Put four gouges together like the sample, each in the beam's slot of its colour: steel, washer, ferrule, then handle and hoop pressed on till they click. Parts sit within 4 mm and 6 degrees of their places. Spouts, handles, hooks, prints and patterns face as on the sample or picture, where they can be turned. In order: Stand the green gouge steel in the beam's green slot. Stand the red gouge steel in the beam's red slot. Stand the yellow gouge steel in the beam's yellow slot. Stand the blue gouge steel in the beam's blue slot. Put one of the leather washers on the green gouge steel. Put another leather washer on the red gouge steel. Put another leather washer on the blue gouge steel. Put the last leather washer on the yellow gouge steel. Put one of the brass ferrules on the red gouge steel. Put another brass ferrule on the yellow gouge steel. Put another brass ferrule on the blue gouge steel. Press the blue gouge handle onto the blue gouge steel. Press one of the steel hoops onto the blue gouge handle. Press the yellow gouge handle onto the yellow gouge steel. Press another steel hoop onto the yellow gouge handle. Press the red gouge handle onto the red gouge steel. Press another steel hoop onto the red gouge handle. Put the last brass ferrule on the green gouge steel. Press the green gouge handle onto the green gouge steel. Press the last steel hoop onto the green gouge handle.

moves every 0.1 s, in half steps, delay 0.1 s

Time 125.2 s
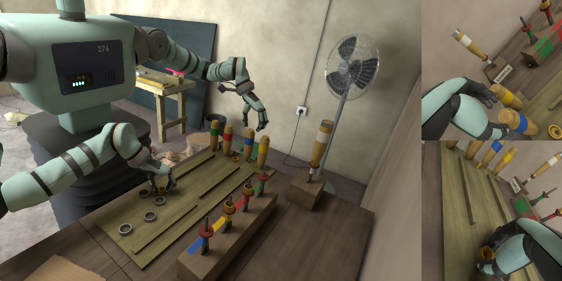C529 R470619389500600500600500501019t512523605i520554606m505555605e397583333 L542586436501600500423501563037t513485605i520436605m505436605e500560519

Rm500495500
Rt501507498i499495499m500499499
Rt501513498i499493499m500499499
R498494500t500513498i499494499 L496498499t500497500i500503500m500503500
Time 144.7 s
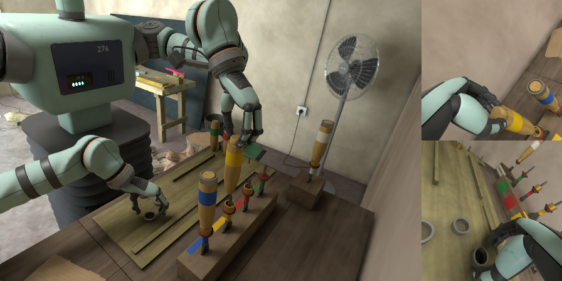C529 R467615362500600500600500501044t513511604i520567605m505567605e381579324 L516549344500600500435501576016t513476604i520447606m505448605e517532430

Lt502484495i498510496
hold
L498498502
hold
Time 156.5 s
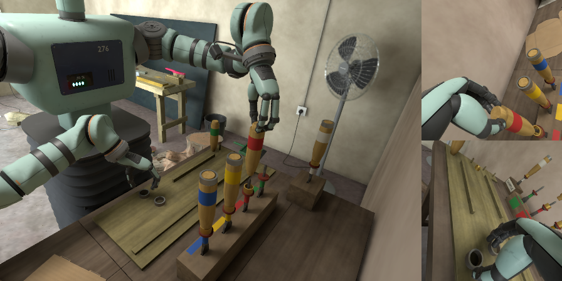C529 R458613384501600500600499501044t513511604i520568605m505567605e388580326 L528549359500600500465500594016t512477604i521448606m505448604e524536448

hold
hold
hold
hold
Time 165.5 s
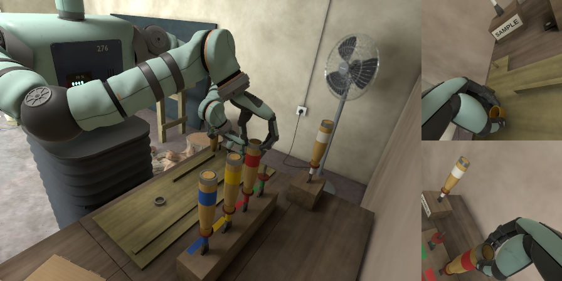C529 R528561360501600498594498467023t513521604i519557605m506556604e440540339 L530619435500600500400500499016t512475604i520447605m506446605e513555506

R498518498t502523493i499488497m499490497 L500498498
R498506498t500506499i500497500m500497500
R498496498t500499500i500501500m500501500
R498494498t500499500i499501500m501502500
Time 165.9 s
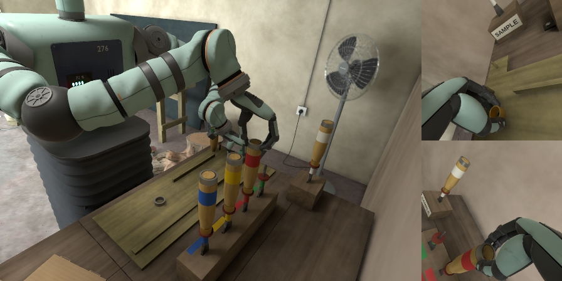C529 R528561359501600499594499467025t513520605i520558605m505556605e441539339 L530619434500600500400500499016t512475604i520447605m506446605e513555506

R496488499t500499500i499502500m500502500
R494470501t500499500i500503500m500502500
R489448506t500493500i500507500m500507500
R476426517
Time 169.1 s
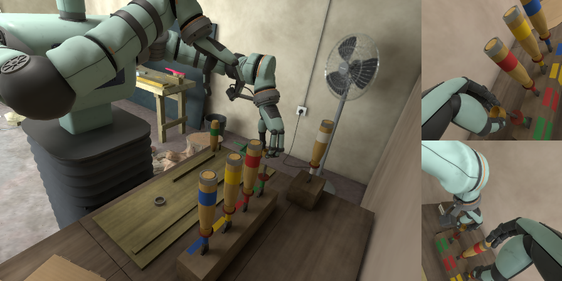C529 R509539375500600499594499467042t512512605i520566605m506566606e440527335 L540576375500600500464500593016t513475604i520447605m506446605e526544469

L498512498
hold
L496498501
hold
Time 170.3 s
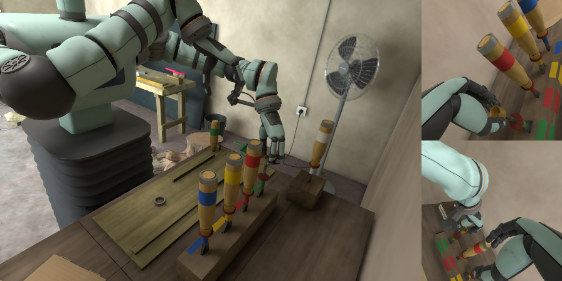C529 R509539375500600499594499467042t512512605i520566605m506566606e440527335 L540579374501600500465501594016t513475604i520447605m506446605e525545469

L496508501
L496512501
L496518501
L498526500
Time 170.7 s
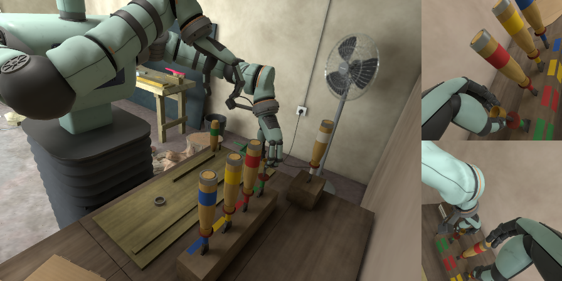C529 R509539375500600499594499467042t512512605i520566605m506566606e440527335 L540582374502600500465501594016t513475604i520447605m506446605e525548469

L498530500
L496524499
L496514499500500498500
L496506501
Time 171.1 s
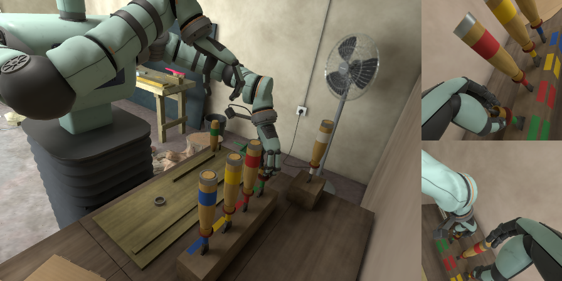C529 R509539375500600499594500467042t512512605i520566605m506566606e440527335 L540588374502600500465501594016t513475604i520447605m506446605e524550469

hold
L498496500
hold
Rt500499500i500502500m500501500 Lt500492498i500504499m500504498
R484496500500498500500 L498498500t500497500i500501500m500501500
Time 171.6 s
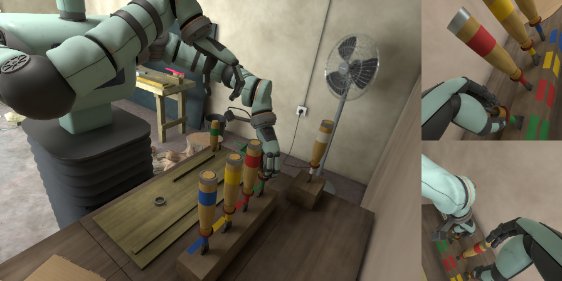C529 R509539375500600499594499467042t512512605i520566605m506566606e440527335 L540589374503600500465501594016t513475604i520447605m506446605e524551470

R470500502500496500500 Lt500501500i500499500m500499500
R452526503500494500500 L496494501t500501500i500499500m500499500
R438556503502490500500e467556468 L496488499t500502500i500498500m500498500
R430578504502490500500e459576469 L496474499t500502500i500497500m500498500
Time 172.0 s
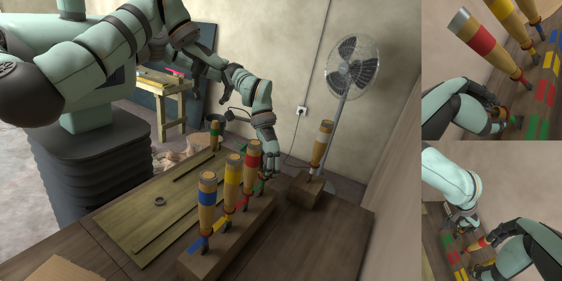C529 R501543376501600499596499471044t512511605i520568605m506567606e437529331 L540589374503600500465501594020t513477605i520445605m506444605e524551470

R428592504500492502500e454582474 L496458503500502500500t500506500i500494500m500494500
R430598504500492502500e449586479 L492438515500508500500t500508500i500492500m500493500
R434602505500492502500e443592486 L485426534500516500500
R440604506500492502500e439594494 L473440566502526502500
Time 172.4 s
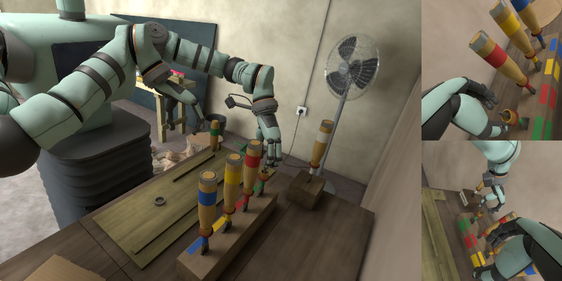C529 R487564376501600499597499477044t512511605i520568605m506567606e427546325 L539579377503600499469502595032t513483605i520438605m506438605e525547471

R446604505500494502500e432592501 L463460594502534502500
R452606505500494502500 L458478607500536502500
R456608504 L457488609500536502500
R464606501500496500500 L457494609502534502500
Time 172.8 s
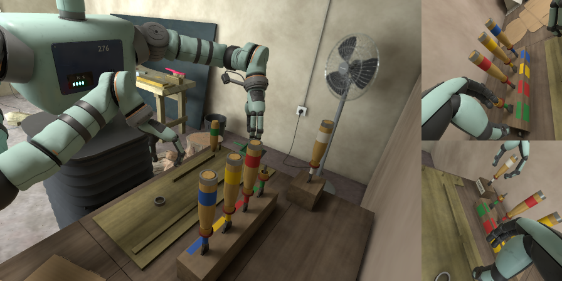C529 R475591377500600499598500482044t512511605i520568605m506567606e408570325 L530571400503600499496502600036t513485605i520436605m506436605e522538495

R474600500 L457500609503534504500
R484586500 L457506609503534504500
R490568499 L458510607502534502500
R494544499 L463512596502530502500e449446570
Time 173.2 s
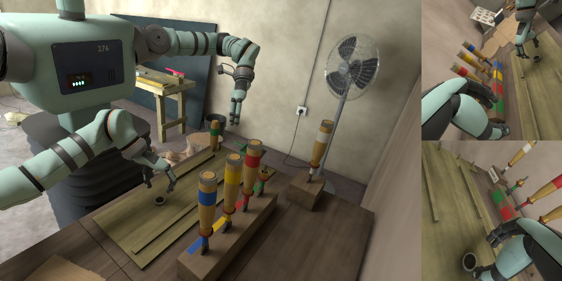C529 R471611377500600499599500483044t512511605i520568605m506567606e397578327 L521572423502600499521501598036t513485605i520436605m506436605e512526517

R496524501502500500500 L467512583502524502500e451434551
R498514500 L470514573502522502500e456420532
R498508498500500500500 L470516561502522502500e463456527
L473516554502520502500e470524532
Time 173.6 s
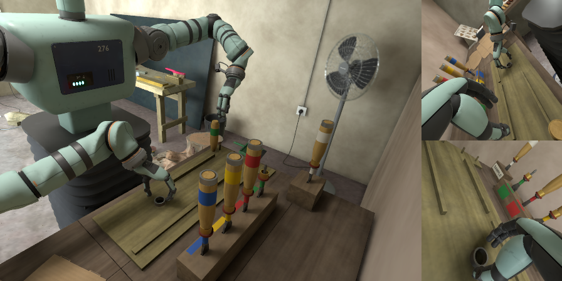C529 R471615377500600500599500484044t512511605i520568605m506567606e395580328 L515576439501600499538500593036t513485605i520436605m506436605e502514526

L477518556500516502500
L481524553500514502500
L480532547502512502500
L484532530502508500500
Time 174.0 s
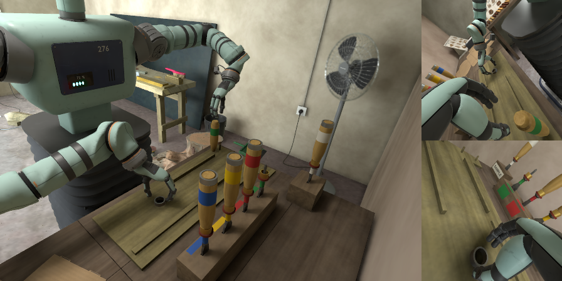C529 R471615378500600500599500484044t512511605i520568605m506567606e395580328 L511581449500600499547501588036t513485605i520436605m506436605e496523532

L492526513
L496516503
hold
hold
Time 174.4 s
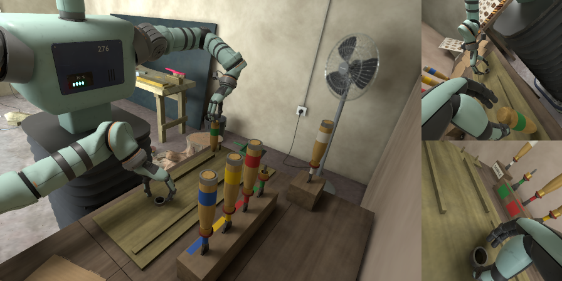C529 R471615377500600500599500484044t512511605i520568605m506567606e395579328 L510586451500600499549501587036t513485605i520436605m506436605e493527535

hold
hold
L496508499t500497500i500501500m500501500
L496516499t500493500i500505500m500505500
L496514499
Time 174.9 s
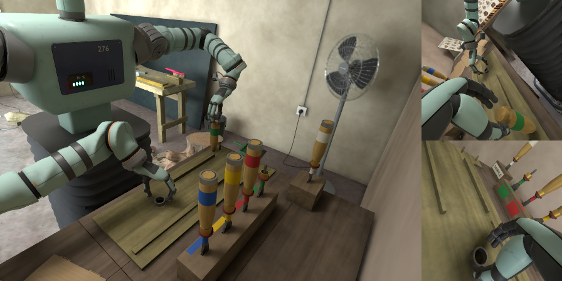C529 R471615377500600500599500484044t512511605i520568605m506567606e395580328 L510588451500600500549500587033t513483605i520437605m506438605e494528534

L496506499t500494500i500505500m500505500
Lt500494500i500505500m500505500
L498498500i500505500m500505500
Lt500495500i500505500m500505500
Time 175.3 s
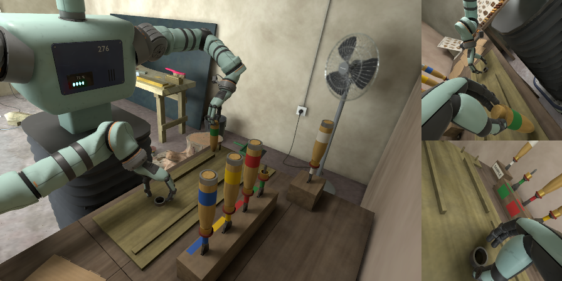C529 R471615377500600500599500484044t512511605i520568605m506567606e395579328 L510590451500600499549500587020t513476605i520444605m506444605e494529534

Lt500499499i500501500m500505500
Lt501492498i499502499m500502499
Lt501485496i499505499m499504498
L496494501t502480494i499507498m499506497
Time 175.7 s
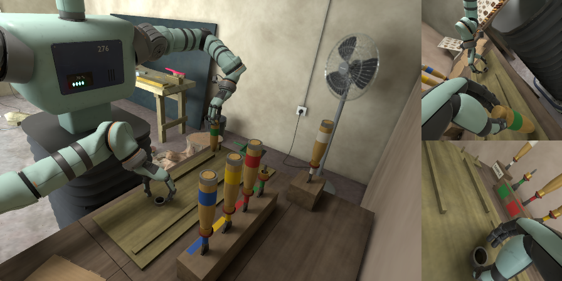C529 R471615377500600500599500484044t512511605i520568605m506567606e396580328 L510590451500600499549500587018t513476605i520445605m506445605e494529534

L496478501i499508498
L496462501t501483494i499510497m500508497
L498454500
L498454498
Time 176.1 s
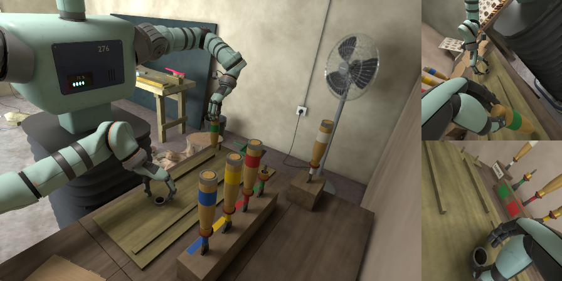C529 R471615377500600500599500484044t512511605i520568605m506567606e396580328 L510585451500600499549500587016t513474605i520444606m505445605e493527535

L496470499
hold
hold
hold
L498496500
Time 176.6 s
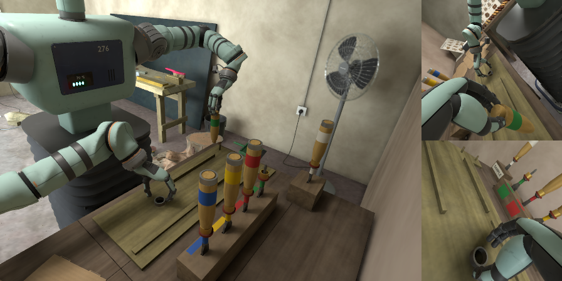C529 R471615377500600500599500484044t512511605i520568605m506567606e396580328 L510580451500600499549500587016t513474604i521445605m505445605e493526535

Le500528502
Le494562503
Le494582497
Le493586491
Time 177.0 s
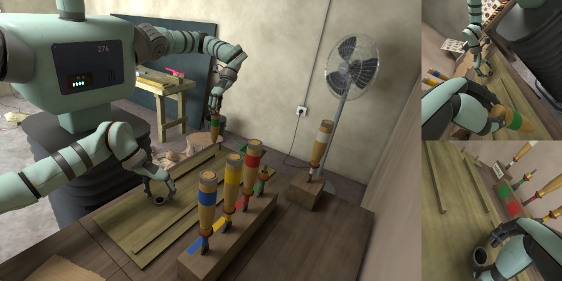C529 R471615377500600500599500484044t512511605i520568605m506567606e396580328 L510580451500600499549500587016t513474604i521445605m505445605e492532535

Le494576487
Le498544488
hold
hold
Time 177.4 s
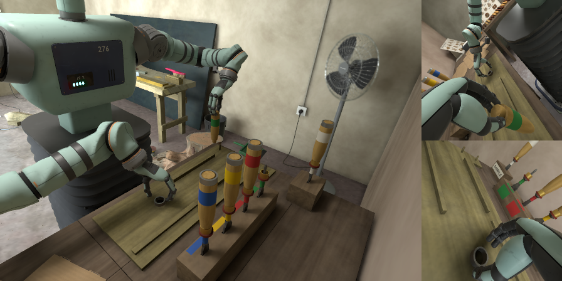C529 R471615378500600500599500484044t512511605i520568605m506567606e396580328 L510580451500600499549500587016t512474604i521445605m505445605e490547534

hold
R498510500t500505500i500495500m500495500 L498476498
R500520500 L501452490500496500500
R500518498t500505500i500495500m500494500 L509434466500488500500
R498510498t500505500i500495500m500494500 L520424441500480500500
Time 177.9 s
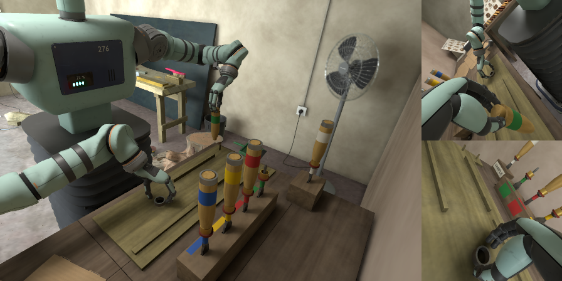C529 R471618377500600500599500483036t513515605i520564605m506563606e395580328 L510573449500600500547500588016t512474604i521445605m505445605e495541532

Rt500504500i500495500m500494500 L529424417500476500500e568430450
Rt500504500i500494500m500494500 L533432403500474500500e570430436
Rt500505500i500494500m500497500 L538442398498472500500e570462422
Rt500500499i500494500m500500499 L540450396498472500500e570498408
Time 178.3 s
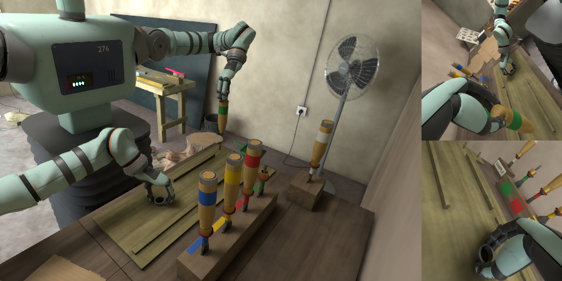C529 R471619377500600500599500483028t513518605i520559605m506558606e394580329 L516560434500600501533499595016t512474604i521445605m505445605e506529523

Rt500504499i499498499m500497499 L538458392498474500500e568518394
Rt501511498i499496499m499494498 L539460386498472498500e561518387
Rt502517496i499495498m499492497 L540466381498472498500
Ri499494498 L540470381498472498500
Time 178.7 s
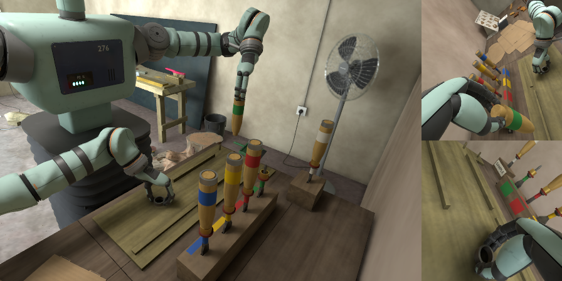C529 R471619377500600500599500484025t512519605i520556605m505556605e394581329 L527550407499600501510499600016t512474604i521445605m505445605e523530494

Rt501516496i499493498m500492497 L538476384500472498500
Ri499492498 L535484390499472496500
L529492405497476496500
Rt501516496 L524502424498482498500
